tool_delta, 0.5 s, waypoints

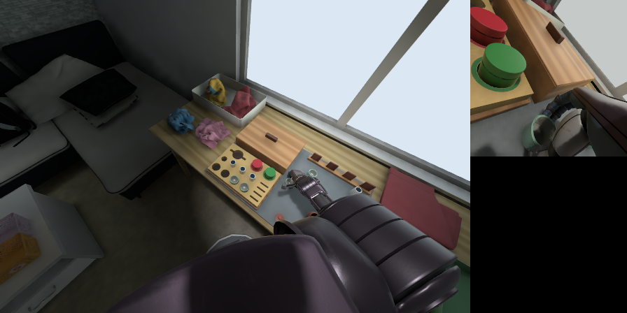R 272 725 315, 0 100 0, 17 0 99, 40, tips 13 11 105, 20 63 105, 5 62 106, -9 34 55, -18 33 49. Base. Head -21 57. Camera 1510, 0 84 54, 100 0 0

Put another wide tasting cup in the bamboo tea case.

R501500485499499500482t500512499i499494499m500496498r500500496l501500497 E501500
